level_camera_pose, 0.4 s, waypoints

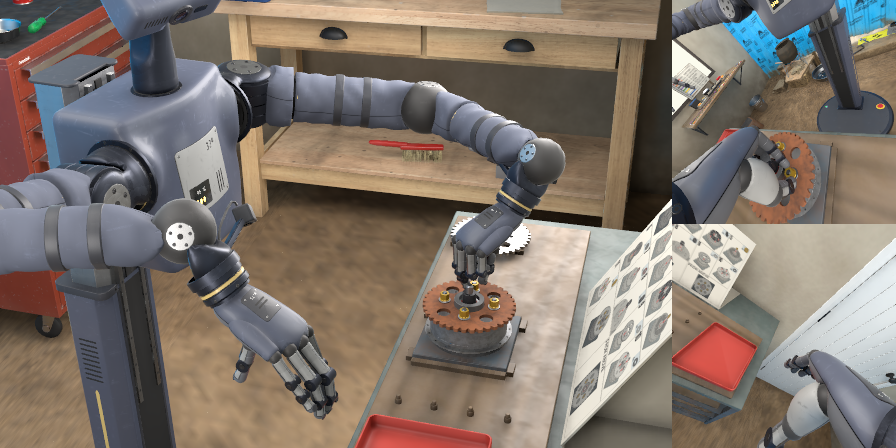R -88 721 934, 0 100 0, 91 0 -42, 96, tips 15 -12 123, 21 106 124, 4 106 125, -13 107 122, -28 104 102. L 194 855 1371, 0 100 0, 91 0 40, 6, tips 15 -32 124, 15 -61 126, 6 -44 74, -10 -41 66, -21 -39 60. Base. Camera 1826, -2 48 88, 100 4 0
R478680483500600500591500458096t500500500i500500500m500500500r500500500l500500500 L548714593500600500591500540006t500500500i500500500m500500500r500500500l500500500 B500500500

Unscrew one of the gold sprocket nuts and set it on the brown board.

L548714593500600500579500561000t500493498i501510498m500500499l500500499
